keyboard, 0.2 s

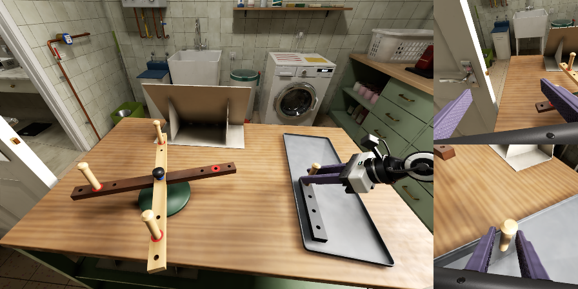R 305 439 376, -49 71 51, 72 0 70, 37. L -492 170 159, -11 42 90, 99 0 13, 128. Base. Camera 501, 0 63 78, 100 0 0

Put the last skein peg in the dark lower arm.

R> x35
